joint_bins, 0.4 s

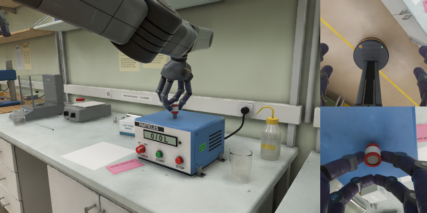R joints 58 48 -26 37 -121 84 40, 760 -592 1104, 25 12 -96, -42 91 0, 21, tips 22 -21 175, 22 19 175, -22 7 169, -22 -7 169. L joints 112 26 -93 89 -71 97 -27, 534 -29 1359, 0 0 -100, 0 -100 0, 151, tips 22 88 176, 22 -88 176, -22 -88 176, -22 88 176. Torso joints 832. Camera -144 -481 1270, 98 -7 -19, -8 -100 -2

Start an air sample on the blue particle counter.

130 130 128 132 129 132 130 11 128 130 127 128 126 128 128 126 127 128 130 127 128 128 128 128 128 128 128 255 128 128 128 128 128 128 128 128 128 128 128 128 128
